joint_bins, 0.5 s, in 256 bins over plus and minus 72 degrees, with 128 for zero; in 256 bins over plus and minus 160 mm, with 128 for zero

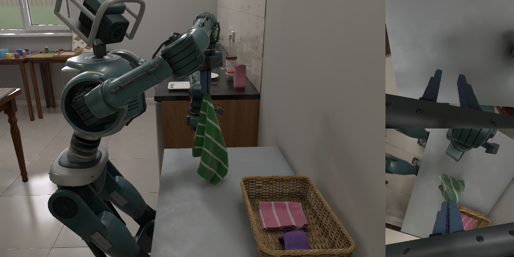R joints 120 21 -88 99 120 -97 -47, 374 -32 1108, 1 1 -100, 80 60 1, 3. L joints 91 37 -102 122 85 -79 78, 352 106 853, 0 0 -100, -13 -99 1, 31. Torso joints 342. Base. Camera 318 -1151 1395, 1 93 -36, 100 -1 -1

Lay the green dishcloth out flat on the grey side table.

124 159 126 153 123 128 122 11 125 97 132 104 131 127 137 71 128 128 128 128
